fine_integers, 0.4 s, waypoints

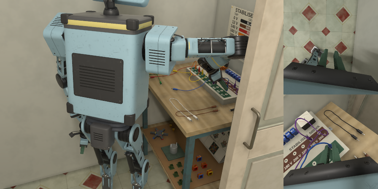R 381 -529 907, 9 -62 -78, -99 -15 0, 10. L 34 288 474, -15 21 -97, 88 47 -4, 20. Base. Camera -1054 -537 1682, 80 30 -52, 34 -94 -2
38138,-52855,90726,19829,-17059,6896,1012,3386,28835,47354,-15006,-24765,-1488,2033,0,0,0

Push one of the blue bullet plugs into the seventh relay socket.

38130,-53014,89554,19879,-17084,6816,0,3383,28827,47355,-15004,-24760,-1486,2033,2,-1,0
